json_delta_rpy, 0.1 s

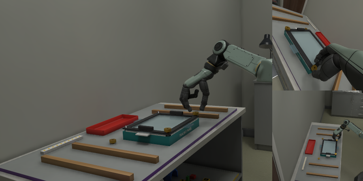R 497 -403 97, 0 0 -100, 100 7 0, 31, tips 19 31 149, 31 81 150, 8 82 150, -13 49 79. Base. Camera 454 878 370, 22 -96 -15, -97 -22 -6

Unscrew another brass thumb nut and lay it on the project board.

{"arm": {"position": {"x": -0.4, "y": 0.3, "z": 0.9}, "rotation": {"roll": -0.3, "pitch": 0.1, "yaw": -7.7}, "grip": 0.26}}
